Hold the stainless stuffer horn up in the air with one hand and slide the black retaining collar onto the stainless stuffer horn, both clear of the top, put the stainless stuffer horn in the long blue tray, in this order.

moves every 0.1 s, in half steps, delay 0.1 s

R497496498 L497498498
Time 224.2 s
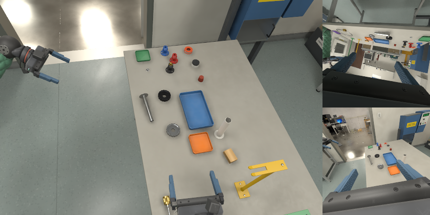C558 R529672293494534594599492510110e554764186 L405699408589543484517501599110e273748357

R497492498 L497494498
R497484498e500486500 L498482499e506488502
R498470499e497472501 L498470499e506474502
R497456498e500458500 L497458498e506462502
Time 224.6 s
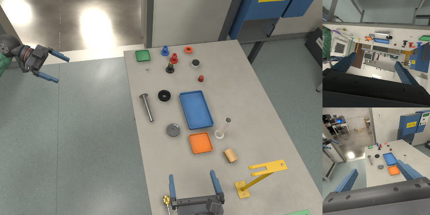C558 R529670293493534594599492510110e554762186 L406696408589543484517501599110e273747357

R497448498e506450502 L497450498e507458504
R497444498e509446501 L496444499e508456506
R498450499e506450502 L497450501e508458506
R498456499e502458501 L498458499e506462502
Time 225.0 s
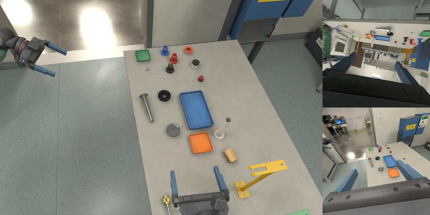C558 R529659293493534594599492510110e555752186 L405686408589543484517501599110e274737357

R497460498e500462500 L498462499e506464502
R497458498e500460500 L497458498e506464502
R497456498e502456501 L497456498e506462502
R497456498e500458500 L497458498e506462502
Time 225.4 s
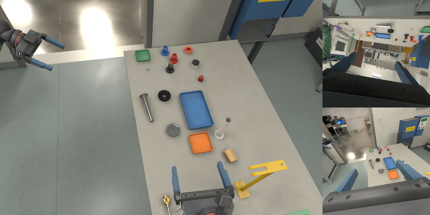C558 R529650293493534594599492510110e555743186 L406677408589543484517501599110e274729358

R497456498e500458500 L497458498e506462502
R498456499e500458500 L497456498e508460503
R498458499e500460500 L497458501e506460502
R497468498e493470500 L497468501e506468499
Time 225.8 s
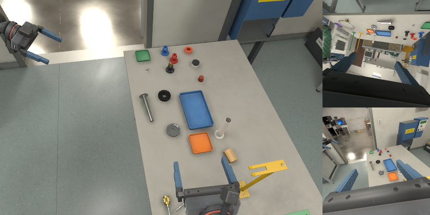C558 R530641293493534594599492510110e555734186 L405668408589543484517501599110e274719357

R497480498e493482500 L497480498e506480499
L497492498
hold
hold
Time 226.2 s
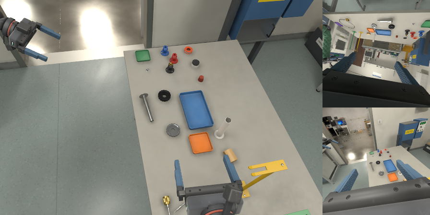C558 R529639293494534594599492510110e553730186 L405665408589543484517501599110e273714357

hold
hold
R492496504 L501500498502502501500
R490496515500502500500 L508506498505502503500
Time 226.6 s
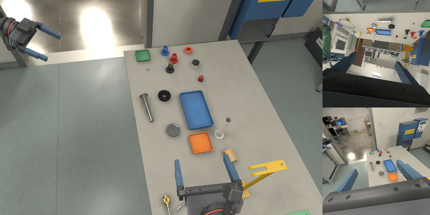C558 R529638293493534594599492510110e554730186 L406665408589543484517501599110e273715357

R487498527500504500500 L519518501509504504500
R482498541499506502500 L528528502513508506496
R475500560499510502500 L539540502515512510500
R470500574499512502500 L549548502520514513493
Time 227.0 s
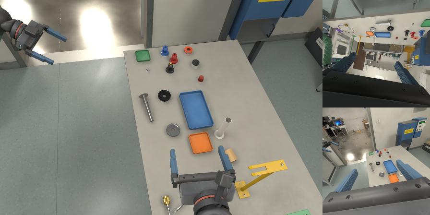C558 R527639301497535594600493506110e557726187 L411671409586548484522495597110e276715358

R467500582501512503500 L555554503523514515500
R466500583501512503500 L557556504523514515500
R464500579501512503500e538424547 L551552503524514514497
R467500572499510502500e530440560 L547546502523514513500
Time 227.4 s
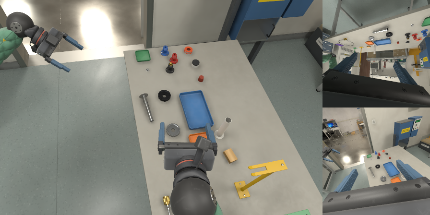C558 R520640319505535593600495497110e565711193 L424683410578560483534482592100e286714363

R470500567498510503500 L544544503520512513497
R470500574499510504500 L548548503520512513500
R467500582501512503500 L553552507522514514497
R463500588501512503500 L559556505524516514500
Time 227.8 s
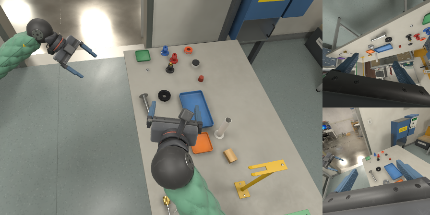C558 R514641335511537592599497489110e569703209 L435694411570570486545472585094e295713366

R461500592498512503500 L560558506526516515497
R461500592498514503500 L562560505528516516500
R461500592501514503500 L562560505529518517500
R466510588501512503500 L562560505527518518500
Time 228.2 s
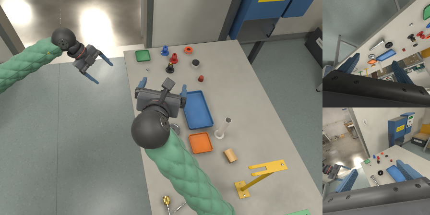C558 R507642356520538590598499479110e564705239 L449708413560580492559463571091e307712370

R472520582498508503497 L563558506527516518495
R481532572 L563558506528516516500e575500506
R490548563497500501495 L563558506528516516497
R499564552497494501500 L563558506528516516500
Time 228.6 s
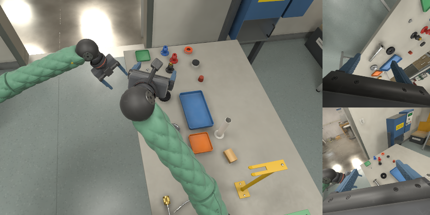C558 R502648374523540589597501474105e555708258 L463722415548588501573459555083e321710372

R505576547497490501497 L564558509528516516497
R511580538498490499500 L559554508523516515500
R511580534498488499500 L556552506523516515500
R511566527497490501500 L544542505521512512500
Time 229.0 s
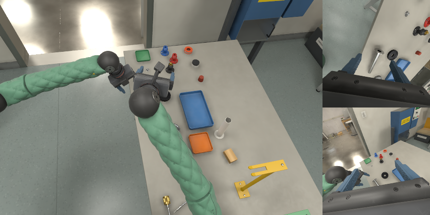C558 R504666384518542589598500480102e553716255 L477735417538592513584460537080e336708374

R506552521497492501500 L536530504516510508500
R503536514498494499500 L524520504511506505500
R499522509500496500497 L513514502508504503500
R498508503500498500497 L504504501
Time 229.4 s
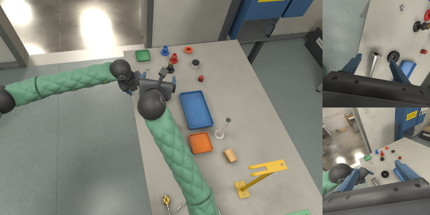C558 R506677389513544589599500486102e552721250 L485742418533592520589462527080e344707373

R497500501500498500497 L501498498502500501500
R498496499500500500497
hold
L498496499
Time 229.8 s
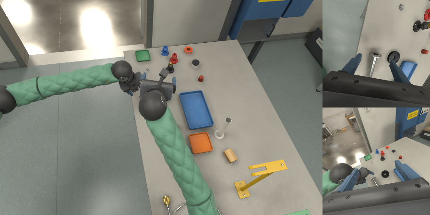C558 R506678389512544589599500487099e552722249 L485743418532592521589463526080e346706373

R497496498
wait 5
R494494498 L495494497
R494492498
hold
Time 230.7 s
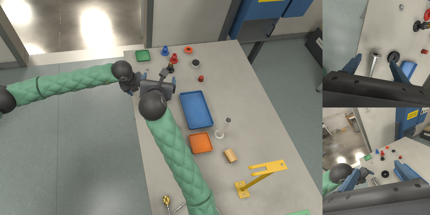C558 R506677389512544589599500487099e552721249 L485742418532592521589463526080e346706373

R497496498
hold
L498496499500502500497
R499504502500498500500 L498498499
R500516507500496500500 L500502500
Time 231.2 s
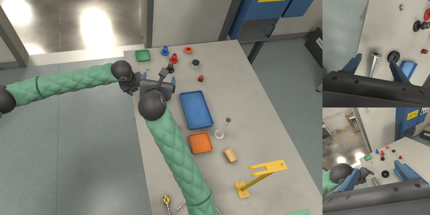C558 R506677389512544589599500487099e552721249 L485742418532592521589463526080e346706373

R506538516498494499500 L502510501500500500497
R509558523498492499500 L503518502500500500492
R512576529498488499500 L507524504
R515586536497486501497 L508524506501502498496
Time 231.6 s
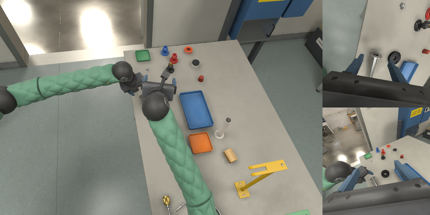C558 R507685392508544589600500491099e552724246 L486745419532592521589463525069e346707373

R516590537496486499500 L507524504e525520488
R516586534497488498500 L507524504
R514588533498488499500e493512496 L505522503
R515590536497486501500 L505518503
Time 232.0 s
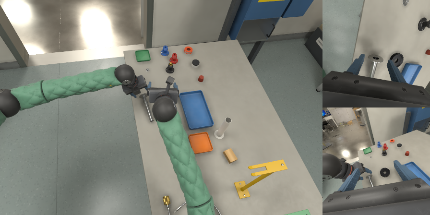C558 R511705400500547588600499501096e550728242 L488751420533592521589462525065e349710371

R517586535497486501500 L503516502
R516588534496486499497 L504512501500502500500
R516588534496488499500 L503510502
R515588536497488501500 L502508501
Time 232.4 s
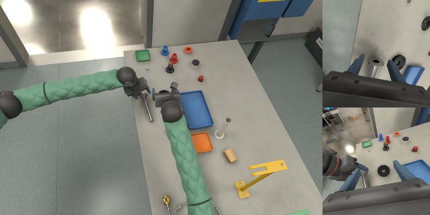C558 R515725409490549587599500512093e549730242 L490755421533592521589462524065e350711370

R512578532498488499500 L500506500
R511568527498490499500 L498500499500498500460
R508548517498492499500 L497498501500500500460
R503528509 L498496499500500500460
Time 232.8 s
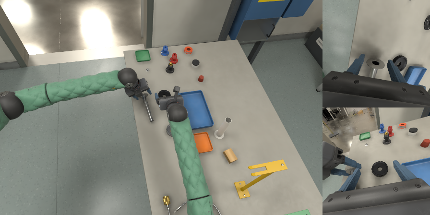C558 R518744416483551584598500520093e547731245 L490757421533592521590463524062e351712370

R502510504500498500500 L498496499500500500490
R497502501 L498496499500500500490
L497496498500500500490
L497496498
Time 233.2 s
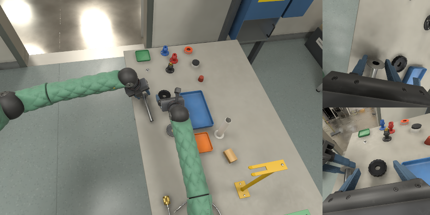C558 R520748418481551584597500523093e547731246 L490757422533592521590463524049e352712370

hold
hold
R496502502498500499497
R496508507498500499495
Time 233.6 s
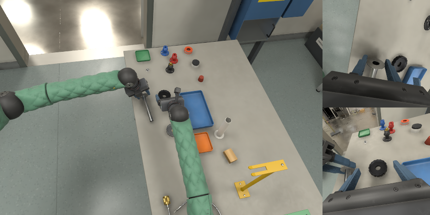C558 R519748418481551584597500522093e547731246 L490757421533592521590463524049e352712370

R493516514
R491524521
R491530525
R492530523
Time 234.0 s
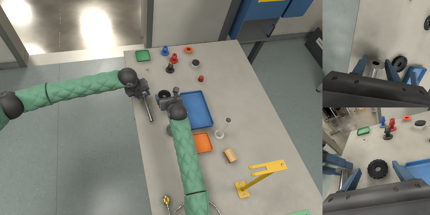C558 R518753422481552583597500523088e544733249 L490757421533592521590463524049e352712370

R493524517
R495516511
R497510505500502500497
R496504502500500500497
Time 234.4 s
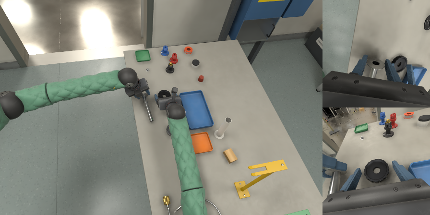C558 R518759426481552583597500522088e541734253 L490757421533592521590463524049e352712370

hold
hold
hold
R497496498500502500460
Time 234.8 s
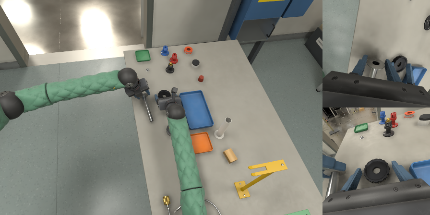C558 R517759426481552583597500523085e541735254 L490757421533592521590463524049e352712370

R497496498500500500460
R496498499500500500460
R497498501500500500490
R497498498500500500490
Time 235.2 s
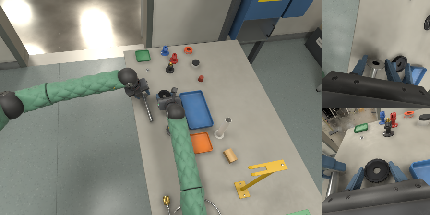C558 R517759426481552584598500522069e540735253 L490757421533592521590463524049e352712370

R498496499500500500490
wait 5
R497490498 L498490499
R497478498e502490516 L498484499
R496462495 L497472498
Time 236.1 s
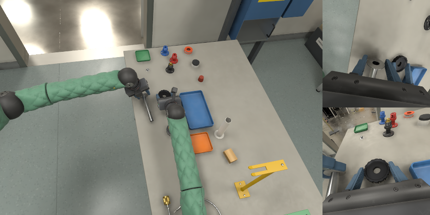C558 R517759426481552583598500522069e541735254 L490757421533592521590463524049e352711370

R496450492498500503500 L497462498
R493444481493498507500 L499454497499502497500
R492446468488496514500 L503456495498508496500
R489456452484496521500 L510462492497514493500
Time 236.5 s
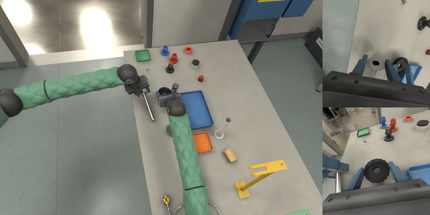C558 R517750424479553582597503522069e544731253 L490751421533592520590462524050e351709371

R488464442479494524500 L515468488497516491500
R489468437478494526500 L516474487497518491500
R485466435477494528500 L517476485497522491500
R485468435477492528500 L519476486497524491500
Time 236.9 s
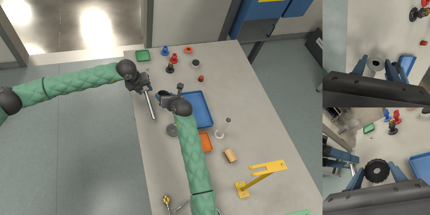C558 R515743413467560573594523524069e550726248 L494744419540590514590458514049e351707372

R485468435477492528500 L519476486495522489500
R485468435477494528500 L517476485495522489500
R485468435477494528500 L517476485496522488500
R487468436477492528500 L517476485498522489500
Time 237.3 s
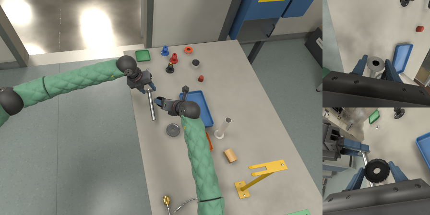C558 R512736399451563561586546522069e554723241 L498740416548588504588452500049e353707372

R487466433476492529500 L517476485497522491500
R487466433477494528500 L517474485497522491500
R487466436477494528500 L517474485495522489500e537506488
R485466435477494528500 L517476485495522489500
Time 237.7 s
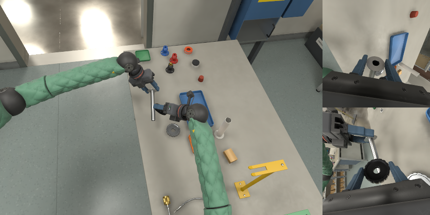C558 R510730385436561547574566516069e557720235 L503735414554584493583445487049e355707372

R485466435477494528500 L515476484498522489500
R487464433476494529500 L515474484498522489500
R488464435477492528500 L515474484497522491500
R488464435476492529500 L517474485495522489500
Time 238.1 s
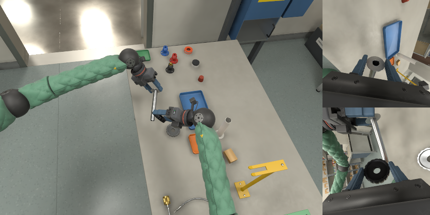C558 R508723371423553534558581505069e560719228 L507731410559579482575439475049e359708370

R488462435476494529500 L516476487495522489500
R487462436477494528500 L515474484497522491500
R487464441478494526500 L514474483497522491500
R484470456481494526500 L514476486497522491500
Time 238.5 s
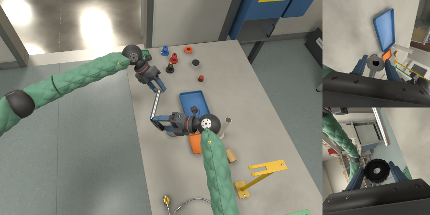C558 R506716357412541522540591492069e562717221 L511726407560574469565433465049e365706369

R479482474484496521500 L514476486497522491500
R472496503489496512500 L513476487497520491500
R466506530496498507500 L511480488497518491500
R459514547498500503500 L506484492497512493500
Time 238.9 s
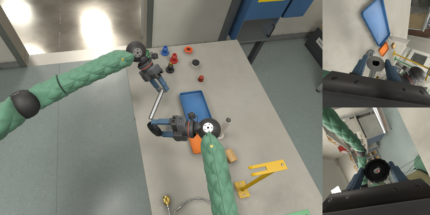C558 R502712352406530515527595482069e561719219 L514722405559569458554428457049e371705368

R457516553 L501488496499506497500
R460516553
R459518552 L498494496500502500500
R461516548
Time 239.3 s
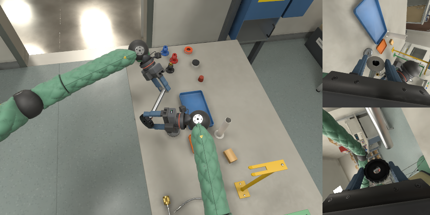C558 R493717363405528514526595481069e556724231 L516720404558567454549426454049e374704367

R468512541
R478508529 L498496499
R485502516
R493498507
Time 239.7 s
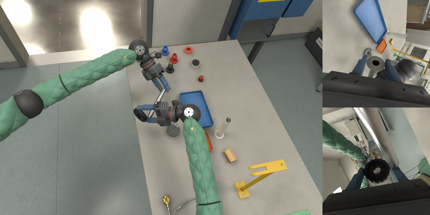C558 R487720372405528514526595481069e552727240 L516720404558567453548426454050e375703367

L497496493
hold
hold
R498494499
R498494496 L495498497
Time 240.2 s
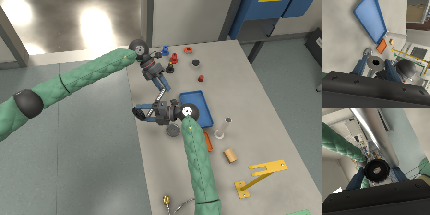C558 R486721373405528515525595481069e551727241 L516720404558567454548426454049e374703367

R497494493 L494498498496500499500
R495494489501498498500
R489494483 L491496499496502499500
R486492481498498499500 L486494496493502500500
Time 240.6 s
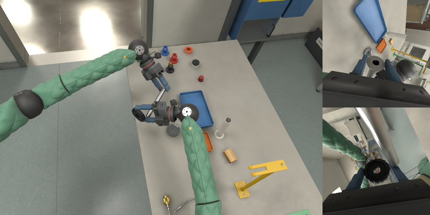C558 R485720371405529514526595481069e552727240 L515720404558566452548425455049e374704367

R483492479497496498500 L479492488488502499500
R479492477497494498500 L473492482487504498500
R477492477497494498500 L470492480485506497500
R477492477498496496500 L469492477482506498500
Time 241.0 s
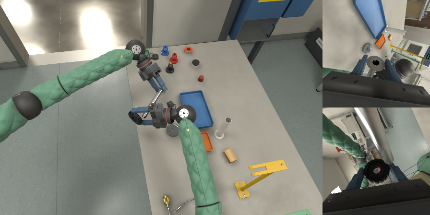C558 R482720367405531511528594480069e553726238 L511719401557561445547421460049e372706367

R477492477498494496500 L468492476481506499500
R477492477497494498500 L468492476482504498500
R477492480497494498500 L471490476482504498500
R477492480497496498500 L471492476482506498500
